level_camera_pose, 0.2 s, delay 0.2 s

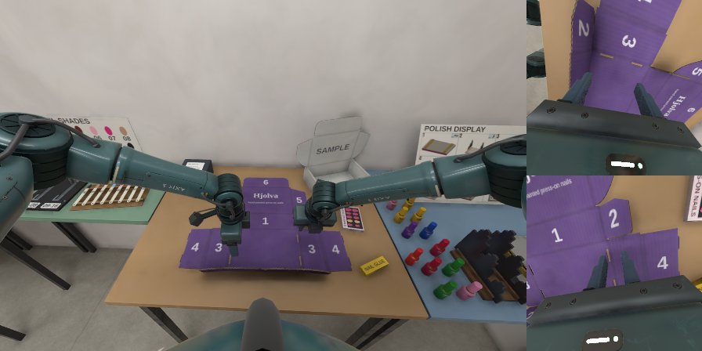R 137 545 393, -4 96 29, 100 4 0, 26. L -80 520 337, -1 100 9, -4 -9 100, 76. Base. Head 0 40. Camera 1431, 0 64 77, 100 0 0
R534636348496596529600504500026 L480630334499600509496491600076 B500500500 E500500

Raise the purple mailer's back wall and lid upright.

R542632365487598513599513500056 L484647340500600500501500600072
